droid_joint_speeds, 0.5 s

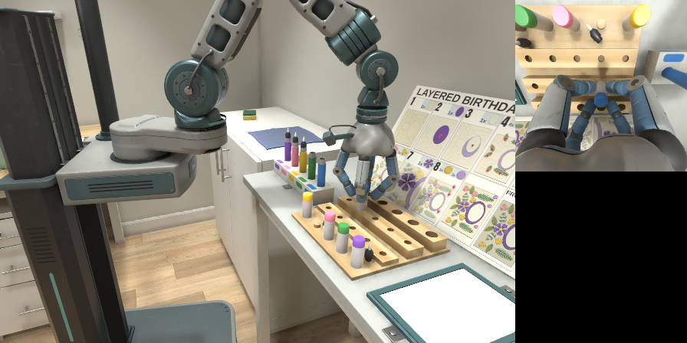R joints 26 -12 25 114 0 41 -73, 555 -161 73, 0 0 -100, 52 85 0, 30, tips 0 -24 157, 24 0 157, 0 25 157, -24 0 157. Torso joints 593. Base. Camera 255 -813 406, 9 92 -38, 99 -11 -3

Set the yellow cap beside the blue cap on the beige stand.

[0.00, 0.00, -0.10, -0.01, 0.00, 0.11, 0.00, 0.81, 0.000, 0.000, 0.000, 0.000, 0.000, 0.000, 0.000, 0.000, 0.000, 0.000, 0.000, 0.002, 0.000, 0.000, 0.000, 0.000]
